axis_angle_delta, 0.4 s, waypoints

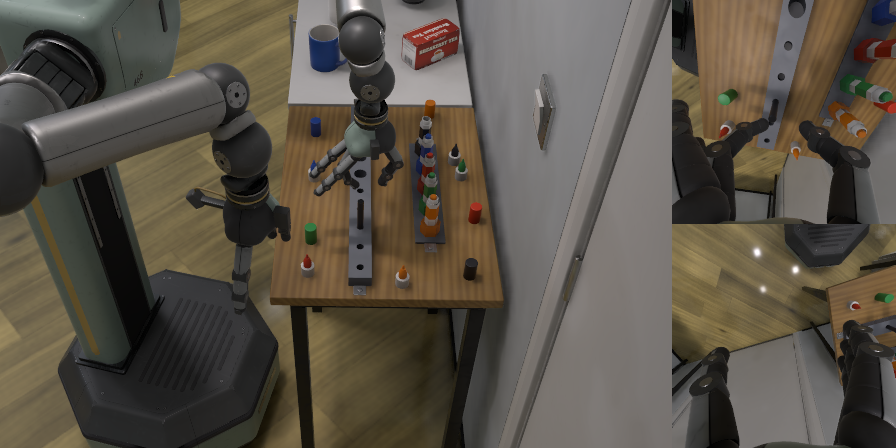R 418 -302 261, 0 0 -100, 0 100 0, 126, tips 0 -75 145, 23 74 147, 0 74 147, -23 74 147. L 514 45 141, 0 1 -100, 92 39 0, 35, tips 0 27 144, 23 -101 130, 0 -25 146, -23 -98 133. Base. Camera 734 -1008 1156, -18 66 -73, 97 25 -1

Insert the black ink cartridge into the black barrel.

right position: 0.0 0.0 0.0; rotation: -0.76 -0.65 -0.02 0.1
left position: -1.2 -1.0 -1.5; rotation: -0.52 0.84 -0.19 0.3; gripper: 3.5; thumb: 0.0 0.1 0.0; index: 0.0 -0.1 -0.1; middle: 0.0 0.0 0.0; ring: 0.0 -0.3 -0.3
base: 0.0 0.0 0.0
